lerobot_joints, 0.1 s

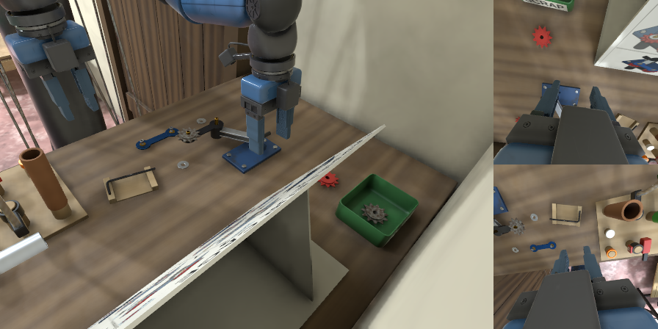R joints -33 -16 130 0 -108 33, 304 -70 976, 9 6 -99, 1 -100 -6, 31. L joints -7 11 93 -2 -97 6, 526 170 929, 11 1 -99, -1 -100 -2, 60. Torso joints 797. Base. Camera 808 -184 1276, -51 53 -68, 68 73 6
{"right_j1.pos": -33.1, "right_j2.pos": -15.6, "right_j3.pos": 129.8, "right_j4.pos": 0.1, "right_j5.pos": -108.2, "right_j6.pos": 32.9, "right_grip.pos": 33, "left_j1.pos": -6.7, "left_j2.pos": 11.0, "left_j3.pos": 92.6, "left_j4.pos": -1.6, "left_j5.pos": -97.3, "left_j6.pos": 5.9, "left_grip.pos": 64, "t1.pos": 797.3, "forward.pos": 0.0, "left.pos": 0.0, "turn_left.pos": 0.0}

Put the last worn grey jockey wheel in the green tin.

{"right_j1.pos": -33.1, "right_j2.pos": -15.6, "right_j3.pos": 129.8, "right_j4.pos": 0.0, "right_j5.pos": -108.1, "right_j6.pos": 32.9, "right_grip.pos": 33, "left_j1.pos": -10.9, "left_j2.pos": 5.2, "left_j3.pos": 99.8, "left_j4.pos": -1.3, "left_j5.pos": -101.2, "left_j6.pos": 10.6, "left_grip.pos": 64, "t1.pos": 797.3, "forward.pos": 0.1, "left.pos": -0.1, "turn_left.pos": 0.0}
